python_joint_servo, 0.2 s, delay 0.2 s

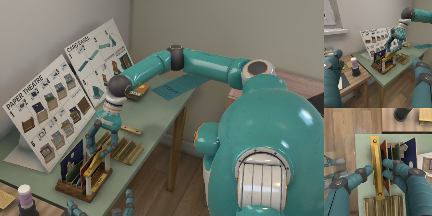R joints 84 44 -66 98 -101 70 -100, 504 -7 929, 18 34 -93, 98 -17 12, 18, tips 0 -18 146, 12 17 147, -12 17 147. L joints 1 32 36 127 -73 68 -138, 380 292 1051, 62 -78 -8, -78 -62 -4, 126, tips 0 75 145, 12 -74 147, -12 -74 147. Torso joints 470. Base. Camera 147 896 1790, 14 -81 -57, -97 -23 9
right.servo_j([1.470, 0.764, -1.145, 1.716, -1.757, 1.226, -1.748])
right.gripper.move(0.018)
right.move_thumb(0.000, -0.018, 0.146)
right.move_index(0.012, 0.017, 0.147)
right.move_middle(-0.012, 0.017, 0.147)
left.servo_j([0.009, 0.558, 0.630, 2.213, -1.270, 1.189, -2.403])
left.gripper.move(0.126)
left.move_thumb(0.000, 0.075, 0.145)
left.move_index(0.012, -0.074, 0.147)
left.move_middle(-0.012, -0.074, 0.147)
torso.move(0.470)
base.move(0.000, 0.000, 0.000)

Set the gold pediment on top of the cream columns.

right.servo_j([1.512, 0.868, -1.088, 1.887, -1.683, 1.304, -1.662])
right.gripper.move(0.039)
right.move_thumb(0.000, -0.029, 0.146)
right.move_index(0.012, 0.028, 0.147)
right.move_middle(-0.012, 0.028, 0.147)
